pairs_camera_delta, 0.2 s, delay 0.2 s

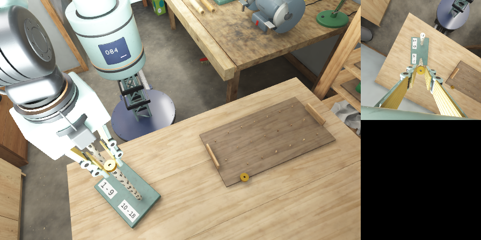R -177 107 549, 12 57 81, 72 -61 33, 28. Camera 805, -12 -57 -81

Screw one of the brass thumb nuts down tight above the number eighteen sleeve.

position x=+0 y=+0 z=+0 rotation rx=+2.2 ry=+9.1 rz=+12.4 grip=-28
